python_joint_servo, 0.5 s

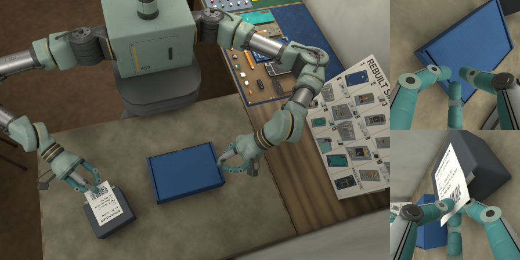R joints 103 89 -114 132 -127 20 29, 476 -290 929, 74 53 -42, -42 -12 -90, 0, tips 0 -9 146, 5 2 146, -6 3 146. L joints 99 45 -87 96 -83 82 -64, 518 115 984, 2 -60 -80, -1 -80 60, 13, tips 0 15 146, 12 -7 147, -13 -8 147. Torso joints 253. Base. Camera 710 -94 1769, -38 18 -91, 29 96 7
right.servo_j([1.798, 1.545, -1.992, 2.296, -2.208, 0.357, 0.514])
right.gripper.move(0.000)
right.move_thumb(0.000, -0.009, 0.146)
right.move_index(0.005, 0.002, 0.146)
right.move_middle(-0.006, 0.003, 0.146)
left.servo_j([1.736, 0.787, -1.512, 1.670, -1.455, 1.435, -1.125])
left.gripper.move(0.013)
left.move_thumb(0.000, 0.015, 0.146)
left.move_index(0.012, -0.007, 0.147)
left.move_middle(-0.013, -0.008, 0.147)
torso.move(0.253)
base.move(0.000, 0.000, 0.000)

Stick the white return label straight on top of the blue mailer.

right.servo_j([1.799, 1.632, -1.969, 2.352, -2.102, 0.387, 0.379])
right.gripper.move(0.010)
right.move_thumb(0.000, 0.006, 0.137)
right.move_index(-0.015, -0.009, 0.132)
right.move_middle(0.012, -0.007, 0.132)
left.servo_j([1.737, 0.788, -1.512, 1.673, -1.455, 1.434, -1.123])
left.gripper.move(0.014)
left.move_thumb(0.000, 0.015, 0.147)
left.move_index(0.013, -0.007, 0.147)
